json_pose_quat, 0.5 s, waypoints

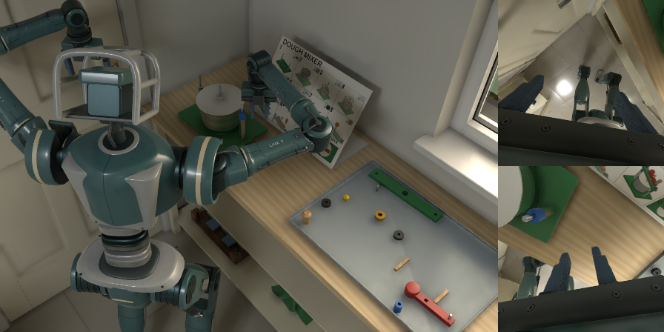R 452 -290 1006, 0 -1 -100, 10 -100 1, 34. L 357 218 1177, 0 0 -100, 0 -100 0, 110. Base. Camera -896 -504 2203, 68 13 -73, 18 -98 -1
{"right": {"position": [0.452, -0.290, 1.006], "rotation": [0.003, 0.999, 0.048, 0.001], "gripper": 0.034}, "left": {"position": [0.357, 0.218, 1.177], "rotation": [0.000, 1.000, 0.000, 0.000], "gripper": 0.110}, "base": [0.000, 0.000, 0.000]}

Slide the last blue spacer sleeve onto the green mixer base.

{"right": {"position": [0.316, -0.432, 0.975], "gripper": 0.038}}
